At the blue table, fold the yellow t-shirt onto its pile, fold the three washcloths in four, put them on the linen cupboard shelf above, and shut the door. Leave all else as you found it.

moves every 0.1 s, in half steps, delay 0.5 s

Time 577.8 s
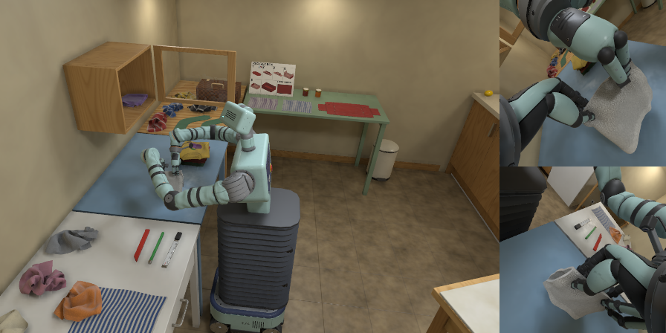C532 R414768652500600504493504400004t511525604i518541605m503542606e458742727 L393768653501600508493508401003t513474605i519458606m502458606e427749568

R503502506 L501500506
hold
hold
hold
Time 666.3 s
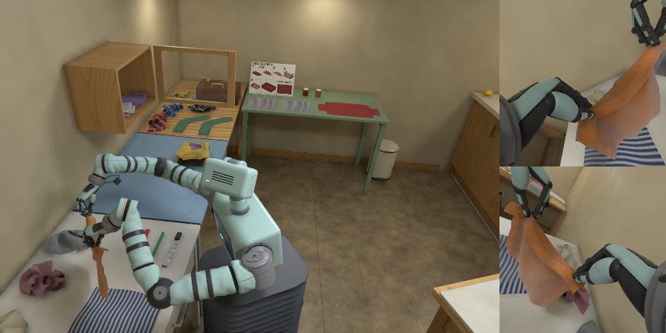C532 R355727515501597475436482425000t511537605i517536603m504547608e409722595 L375727476479597508594518530001t513470606i518456606m507455606e445727427

hold
hold
hold
hold
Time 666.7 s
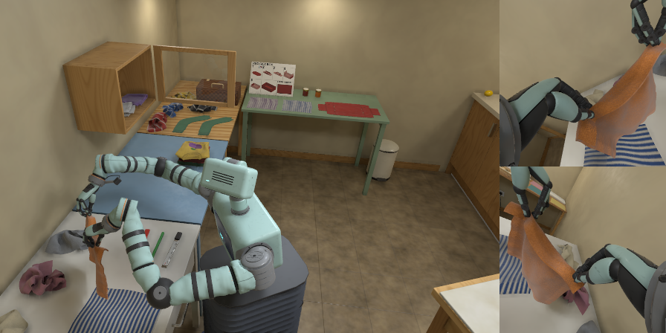C532 R355727515501597475436482425000t511537605i517536603m504547608e409722595 L375727476479597508594518530001t513470606i518456606m507455606e445727427

hold
hold
hold
hold
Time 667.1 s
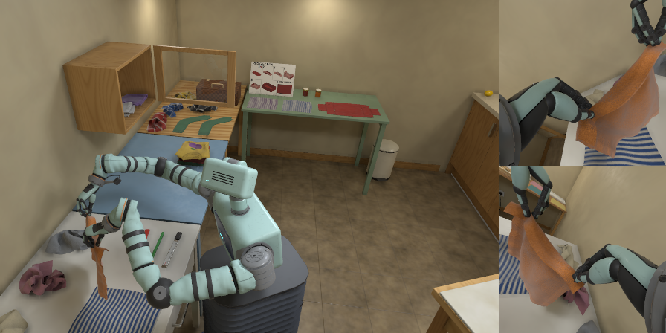C532 R355727515501597475436482425000t511537605i517536603m504547608e409722595 L375727476479597508594518530001t513470606i518456606m507455606e445727427

hold
hold
hold
hold
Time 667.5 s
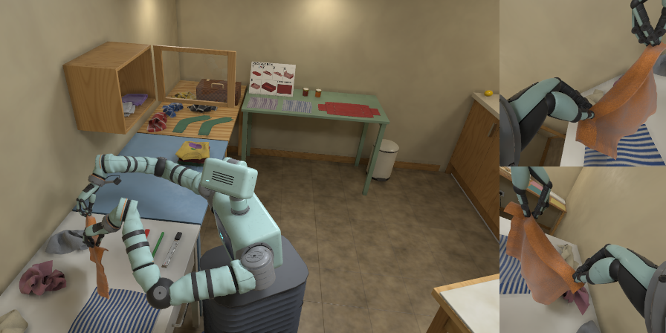C532 R355727515501597475436482425000t511537605i517536603m504547608e409722595 L375727476479597508594518530001t513470606i518456606m507455606e445727427

hold
hold
hold
hold
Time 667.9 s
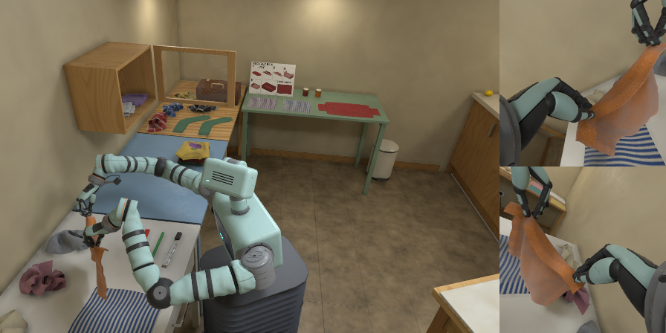C532 R355727515501597475436482425000t511537605i517536603m504547608e409722595 L375727476479597508594518530001t513470606i518456606m507455606e445727427

hold
hold
hold
hold
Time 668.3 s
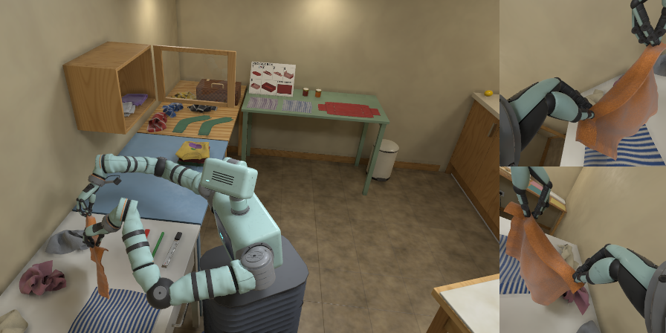C532 R355727515501597475436482425000t511537605i517536603m504547608e409722595 L375727476479597508594518530001t513470606i518456606m507455606e445727427

hold
hold
hold
hold
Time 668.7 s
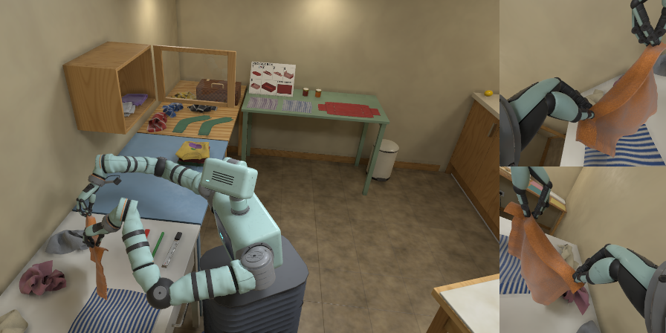C532 R355727515501597475436482425000t511537605i517536603m504547608e409722595 L375727476479597508594518530001t513470606i518456606m507455606e445727427

hold
hold
hold
hold
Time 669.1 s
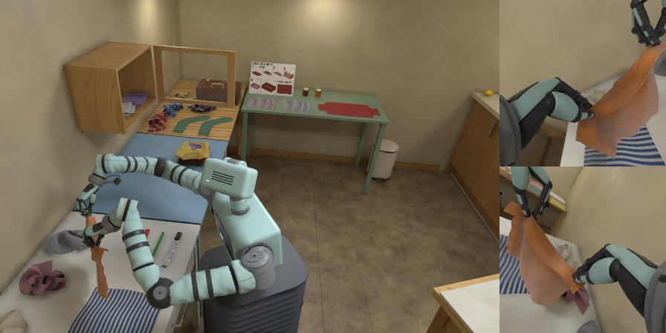C532 R355727515501597475436482425000t511537605i517536603m504547608e409722595 L375727476479597508594518530001t513470606i518456606m507455606e445727427

hold
hold
hold
hold
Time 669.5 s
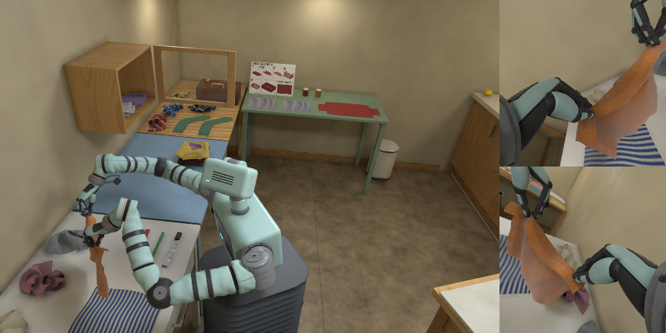C532 R355727515501597475436482425000t511537605i517536603m504547608e409722595 L375727476479597508594518530001t513470606i518456606m507455606e445727427

hold
hold
hold
hold
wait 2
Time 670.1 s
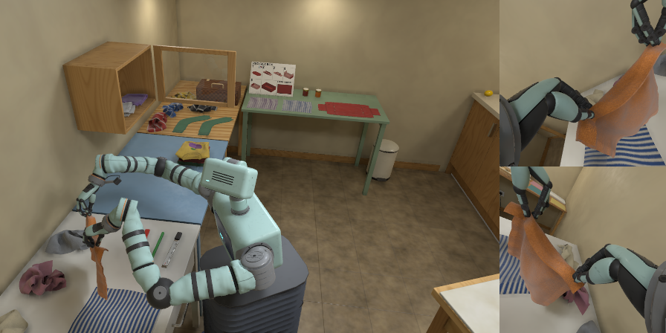C532 R355727515501597475436482425000t511537605i517536603m504547608e409722595 L375727476479597508594518530001t513470606i518456606m507455606e445727427

B498497498
B493488492
B486475485
B479464479
R503496521 B474456473
B470451469
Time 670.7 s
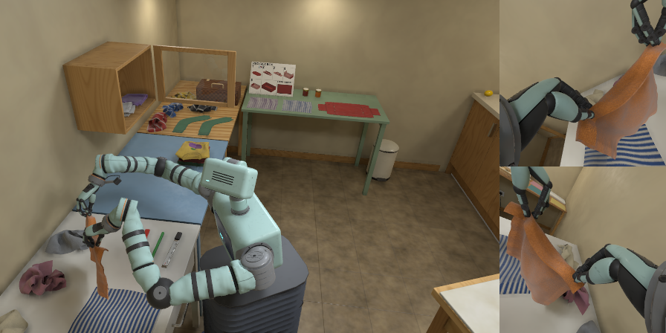C532 R355727515501597475436482425000t511537605i517536603m504547608e409722595 L375727476479597508594518530001t513470606i518456606m507455606e445727427

B468449468
B469450469
B472454471
B477461475
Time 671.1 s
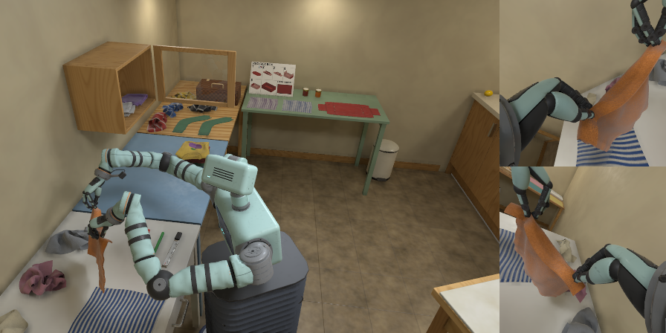C532 R357727530500597476433482428000t511537605i517536603m504547608e414722611 L376727491479597510595517526001t513470606i518456606m507455606e443727442

B482470481
B489481488
B496492495
B498491495
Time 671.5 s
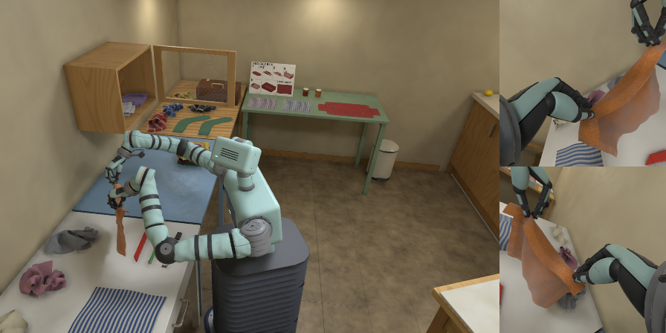C532 R365727574498597475427482435000t511537605i517536603m504547608e428722645 L379727532480597511597518516001t514470606i518456606m507455606e441727474

B497478488
B495464480
B492453473
L506494527496500501500 B490446469
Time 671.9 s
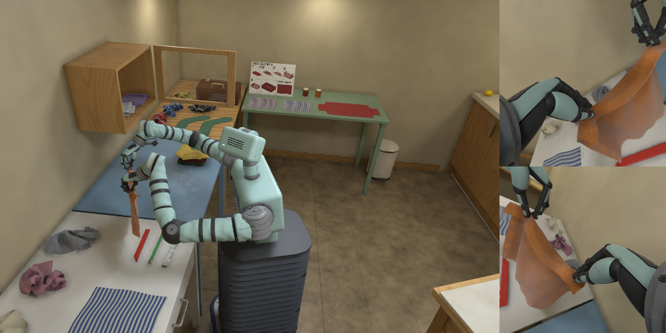C532 R371727598496597475423481439000t511537605i517536603m504547608e439722665 L383727556481597512598518511001t514469606i518456606m507455606e442727493

B490443468
B491446469
B492454473
B494464479
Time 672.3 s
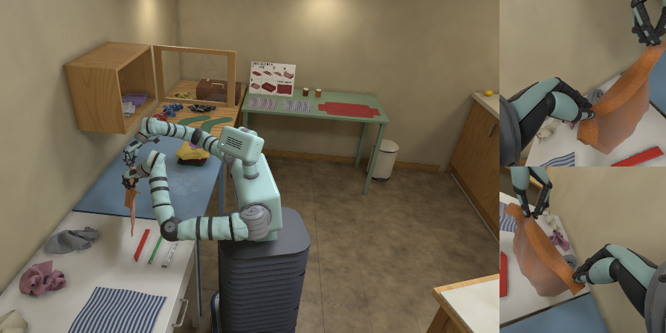C532 R372726608496597477421483442000t511537605i517536603m504547608e443722678 L382727566482597514598517507001t514470606i518456606m507455606e439727506

B496477487
hold
hold
hold
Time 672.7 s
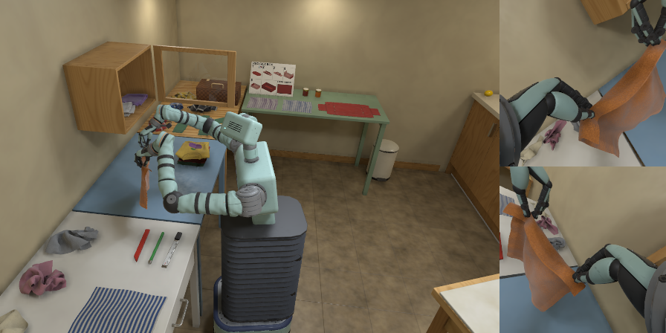C532 R378727652493597476415482450000t510537605i517536603m504547608e454722710 L384727609482598513598518498001t514469606i518456606m507455606e434727539

hold
hold
hold
hold
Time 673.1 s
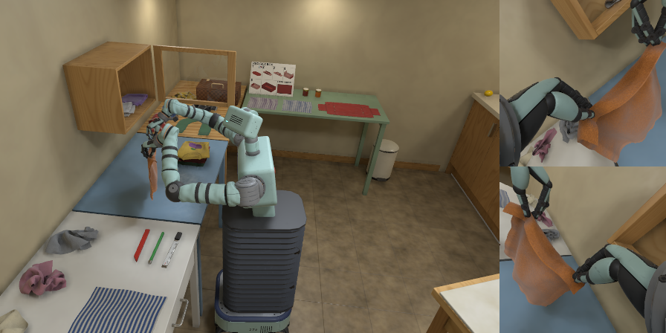C532 R382727669492597476413482454000t510537605i517536603m504547608e460722723 L386727626483597514598518493001t514469606i518456606m507455606e433727553

hold
hold
hold
hold
